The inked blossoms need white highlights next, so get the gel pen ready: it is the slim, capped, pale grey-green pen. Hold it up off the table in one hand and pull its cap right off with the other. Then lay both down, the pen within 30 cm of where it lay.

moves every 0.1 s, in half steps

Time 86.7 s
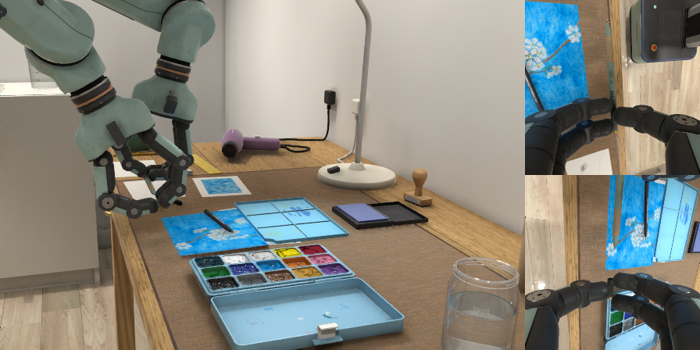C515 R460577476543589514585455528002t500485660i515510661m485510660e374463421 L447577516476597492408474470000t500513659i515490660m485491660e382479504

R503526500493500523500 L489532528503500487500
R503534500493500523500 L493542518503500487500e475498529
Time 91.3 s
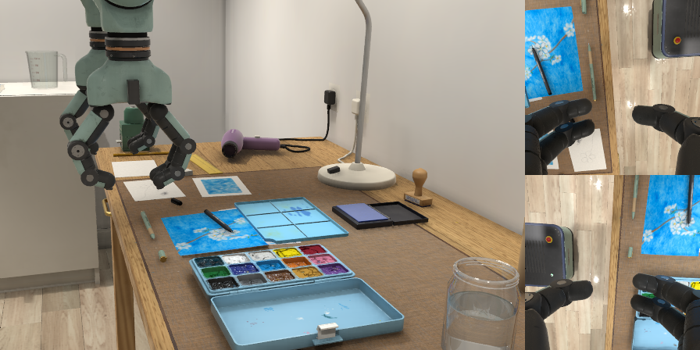C515 R452565464500600500595500531050t500463660i515535662m485535661e392461408 L433565518501600500405501470050t500537660i515465661m485465662e355453509

hold
hold
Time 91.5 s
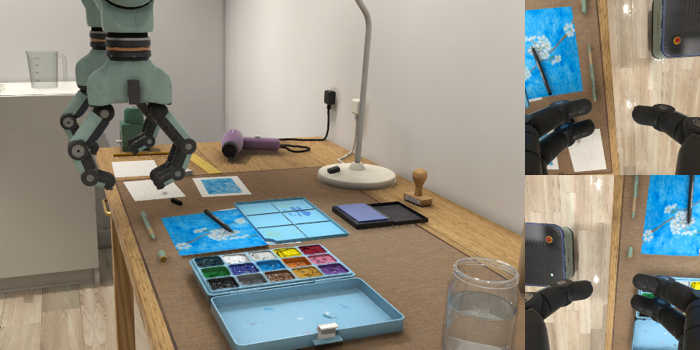C515 R452565464500600500595500531050t500463660i515535662m485535661e392461408 L433566518500600500405500470050t500537660i515465661m485465662e355453509

hold
hold
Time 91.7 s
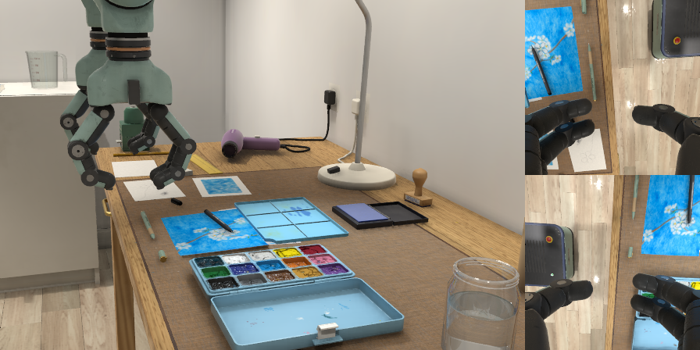C515 R452565464500600500595500531050t500463660i515535662m485535661e392461409 L433566518500600500405500470050t500537660i515465661m485465662e355453509

hold
hold
